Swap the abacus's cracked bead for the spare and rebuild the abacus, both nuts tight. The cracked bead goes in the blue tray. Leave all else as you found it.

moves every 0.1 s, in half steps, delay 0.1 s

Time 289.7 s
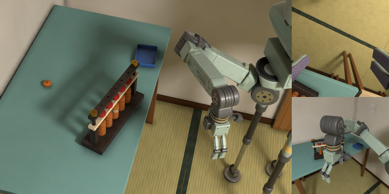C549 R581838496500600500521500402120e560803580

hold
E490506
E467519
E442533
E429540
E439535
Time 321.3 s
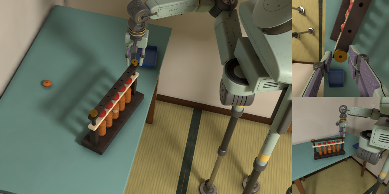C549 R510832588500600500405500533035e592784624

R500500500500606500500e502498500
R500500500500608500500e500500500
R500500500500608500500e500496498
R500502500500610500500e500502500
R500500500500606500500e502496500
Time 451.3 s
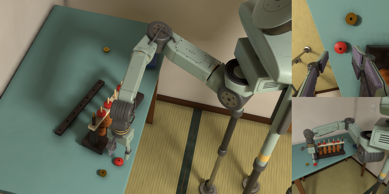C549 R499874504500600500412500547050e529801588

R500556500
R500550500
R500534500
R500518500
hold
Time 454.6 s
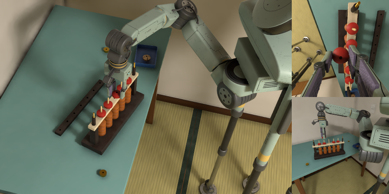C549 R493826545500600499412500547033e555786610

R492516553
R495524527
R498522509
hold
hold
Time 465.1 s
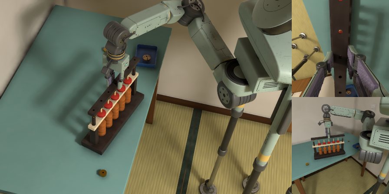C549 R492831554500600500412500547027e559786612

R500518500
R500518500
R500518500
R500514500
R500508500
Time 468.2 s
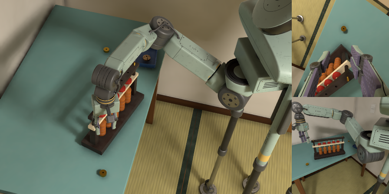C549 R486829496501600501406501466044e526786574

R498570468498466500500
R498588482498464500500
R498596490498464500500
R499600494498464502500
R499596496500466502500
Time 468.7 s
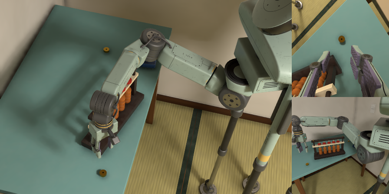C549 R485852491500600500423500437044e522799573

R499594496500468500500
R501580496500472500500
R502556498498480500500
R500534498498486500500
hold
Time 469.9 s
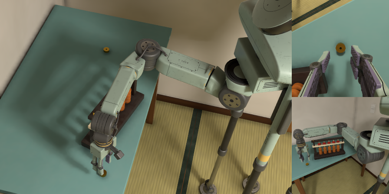C549 R485873490500600500440500420044e520811573

R500558500
R498548500
R500534500
R500518500
hold
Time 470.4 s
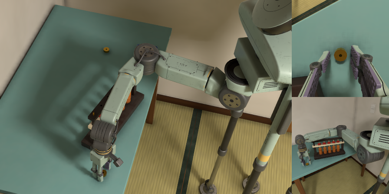C549 R485885490500600500440500420044e520816573

hold
R500500500500500500477
hold
hold
hold
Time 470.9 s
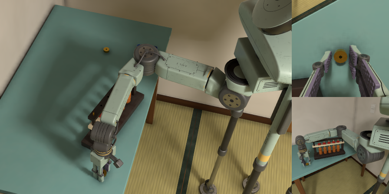C549 R485885490500600500440500420029e520816573

hold
hold
R500498500
R500486500500500500495
R500470500500498500500
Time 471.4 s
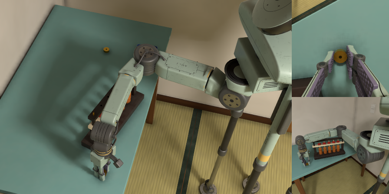C549 R485884490500600500440500420025e520816573

R500446500500492500500
R500422502500484500500
R498404502502476500500
R499398504502470500500
R499396504500468500500
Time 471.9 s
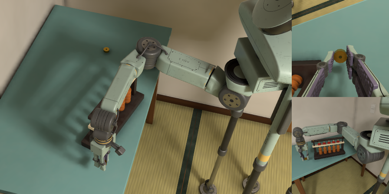C549 R485863490500600500454500411025e521805573

R497392505500466500500
R497392505500466500500
R499396504502466500500
R496402513502466500500
R491410524500466500500
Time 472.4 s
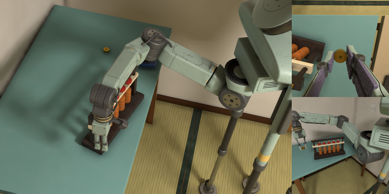C549 R484834492499600500485500401025e523793571

R481430549500464500500
R473458571502464500500
R469478588502466500500e523490544
R468494594500468500500e531486553
R472504583500470500500e526496546
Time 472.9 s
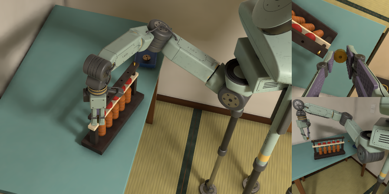C549 R477823512500600500518500402025e529789581

R478512564500474500500
R486520533502482500500
R495522513502490500500
R499516504
R500506502500498500500
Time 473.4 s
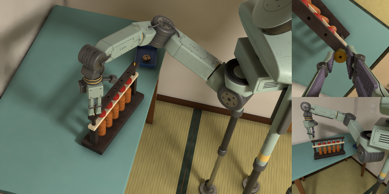C549 R474827521500600500532500405025e531791586

R500500500
hold
R500500498
R500506498
R500514498
R500516500
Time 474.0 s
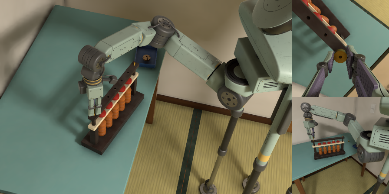C549 R474828520500600500533500405025e530792586

R500514500
R500514500
R500512500
R500510500
hold
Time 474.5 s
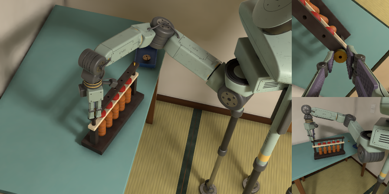C549 R474832521500600500533500405025e530794587

R500500498
hold
R500500498498506502500
R500500498498542502500
R500500498500582500500
R500500498500600500500
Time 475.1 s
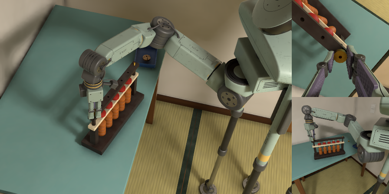C549 R474832521500600500512500401025e531792587

R500500498500602500500
R500500498500604500500
R500500498500602500500
R500500498500602500500
R500500498500604502500
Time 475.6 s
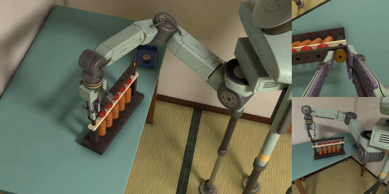C549 R474832521500600500425500433025e533787587

R500500498500602502500
R500500498500602500500e505486497
R500500498500602500500e500498498
R500500498500604500500
R500500498500602500500e498504500
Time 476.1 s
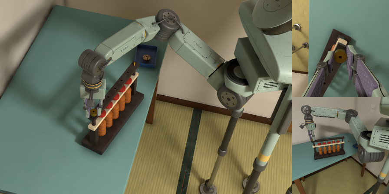C549 R474832521500600501403500523025e534783586

R500500498500602502500
R498500498500602502500e504490497
R498500498500604500500e498504500
R498500498500602500500
R498500498500600502500e502496500
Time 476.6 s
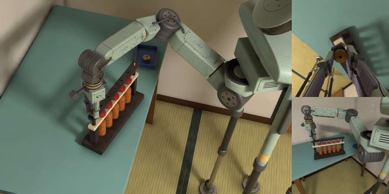C549 R474832521501600500464500593025e534783586

R498500498500602502500e498508502
R498500498500604502500
R498500498500604502500e500502502
R498500498500604502500e498506502
R498500498498602500500e500502502
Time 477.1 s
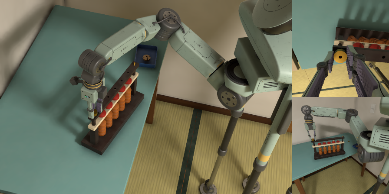C549 R474832521500600500556500583025e534783587

R498500498498602500500e498506502
R498500498500604500500
R498500498500602500500
R498500498500602502500e505486497
R498500498500598502500e498506502
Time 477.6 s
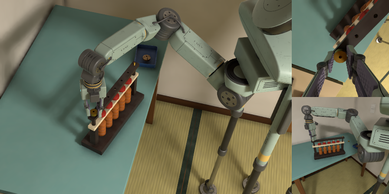C549 R474832521500600500600500503025e535781586

R498500498500562500500
hold
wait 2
R500500500500500500500
hold
hold
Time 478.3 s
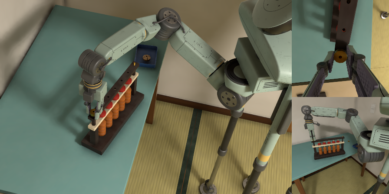C549 R474832521500600500594500466025e535782586

hold
R500500498498454500510
R500500498498410500500
R500502500500392500500
R498500500500392502500
R500500500500392500500
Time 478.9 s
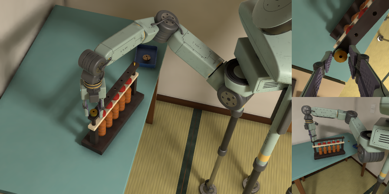C549 R474833520500600500593500538035e533787587

R500500500500394500500
R500500500500392500500
R500500500500392500500
R500500500500392500500
R500500500500394500500e498504498
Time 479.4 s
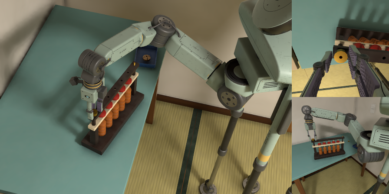C549 R474832520500600500518500598035e531793587

R500502500500392500500
R500500500500392500500
R500500500500392500500e500496498
R500500500500394500500e506484501
R500500500500394500500
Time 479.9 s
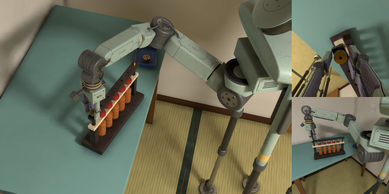C549 R474832520500600500427500568035e531792587

R500500500500392500500e498508500
R500500500500394500500e504490501
R500500500500392500500
R500500500500392500500
R500502500500394500500e500504502
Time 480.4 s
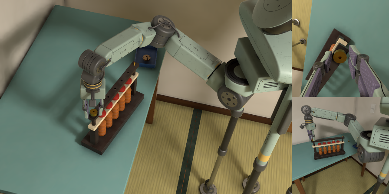C549 R474833520500600500403500474035e531793587

R500500500500392500500e504490501
R500498500500394500500
R500500500500394500500e498506500
R500502500500392500500e505494503
R500498500500392500500
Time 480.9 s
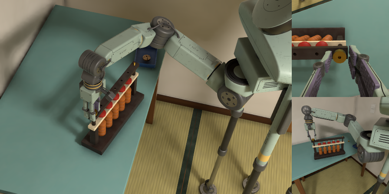C549 R474833520500600500471500404035e531793587

R500498500500400500500
R500502500500440500500
R500502500500480500500
hold
R500500500
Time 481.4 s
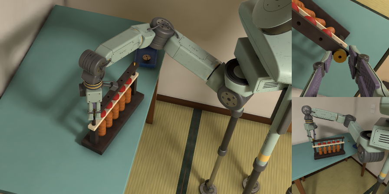C549 R474833520500600500518500402035e530795587

R500500500500500500486
hold
hold
hold
hold
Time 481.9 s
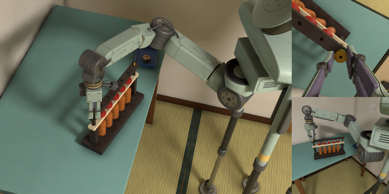C549 R474833521500600500518500402026e530795588

hold
R500500498500508500494
R500500498500544500500
R500500498500584500500
R499500496500604500500
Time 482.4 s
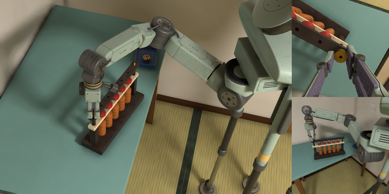C549 R474833521500600500487500401025e531793588

R499500496500610500500
R499500496500608500500e509470496
R499500496500608500500
R499500496500610500500
R499500496500610500500
